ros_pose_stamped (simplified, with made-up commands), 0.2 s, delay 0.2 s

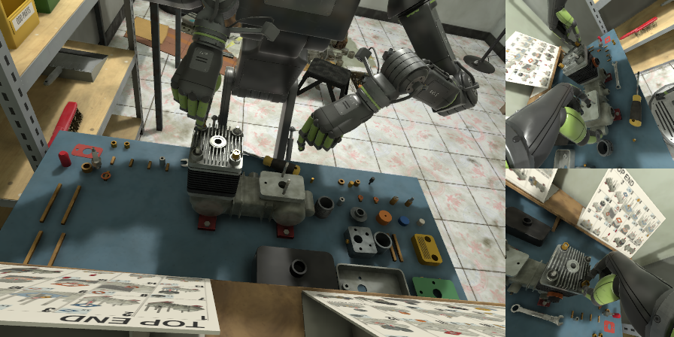R 394 -183 226, 0 0 -100, 98 -21 1, 1, tips 15 35 123, 17 58 126, 7 45 63, -10 43 56, -22 42 51. L 370 73 182, 0 0 -100, -31 95 0, 39, tips 15 -10 124, 15 -84 125, 7 -43 74, -10 -40 66, -21 -39 60. Base. Camera 892 -154 662, -66 13 -74, -1 98 18
right_pose: {position: {x: 0.3941, y: -0.1831, z: 0.2261}, orientation: {x: 0.778, y: 0.629, z: 0.001, w: 0.003}}
right_gripper: {position: 0.0014}
right_thumb: {thumb_x: 0.0151, thumb_y: 0.0349, thumb_z: 0.1234}
right_index: {index_x: 0.0167, index_y: 0.0578, index_z: 0.1255}
right_middle: {middle_x: 0.0066, middle_y: 0.0448, middle_z: 0.0630}
right_ring: {ring_x: -0.0099, ring_y: 0.0426, ring_z: 0.0561}
right_little: {little_x: -0.0217, little_y: 0.0416, little_z: 0.0514}
left_pose: {position: {x: 0.3705, y: 0.0728, z: 0.1819}, orientation: {x: 0.158, y: -0.987, z: -0.001, w: 0.002}}
left_gripper: {position: 0.0392}
left_thumb: {thumb_x: 0.0148, thumb_y: -0.0096, thumb_z: 0.1241}
left_index: {index_x: 0.0151, index_y: -0.0843, index_z: 0.1252}
left_middle: {middle_x: 0.0066, middle_y: -0.0434, middle_z: 0.0744}
left_ring: {ring_x: -0.0098, ring_y: -0.0402, ring_z: 0.0660}
left_little: {little_x: -0.0213, little_y: -0.0393, little_z: 0.0597}
base: {forward: 0.0000, left: 0.0000, turn_left: 0.000}

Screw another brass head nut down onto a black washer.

right_pose: {position: {x: 0.3934, y: -0.1827, z: 0.2254}, orientation: {x: 0.599, y: 0.801, z: -0.003, w: -0.001}}
right_gripper: {position: 0.0080}
right_thumb: {thumb_x: 0.0145, thumb_y: 0.0309, thumb_z: 0.1235}
right_index: {index_x: 0.0167, index_y: 0.0616, index_z: 0.1257}
right_middle: {middle_x: 0.0065, middle_y: 0.0443, middle_z: 0.0637}
right_ring: {ring_x: -0.0099, ring_y: 0.0416, ring_z: 0.0561}
right_little: {little_x: -0.0213, little_y: 0.0411, little_z: 0.0517}
left_pose: {position: {x: 0.3704, y: 0.0730, z: 0.1819}, orientation: {x: 0.158, y: -0.987, z: 0.000, w: 0.002}}
left_thumb: {thumb_x: 0.0148, thumb_y: -0.0088, thumb_z: 0.1248}
left_index: {index_x: 0.0152, index_y: -0.0845, index_z: 0.1252}
left_middle: {middle_x: 0.0066, middle_y: -0.0433, middle_z: 0.0736}
left_ring: {ring_x: -0.0099, ring_y: -0.0401, ring_z: 0.0652}
left_little: {little_x: -0.0211, little_y: -0.0393, little_z: 0.0598}
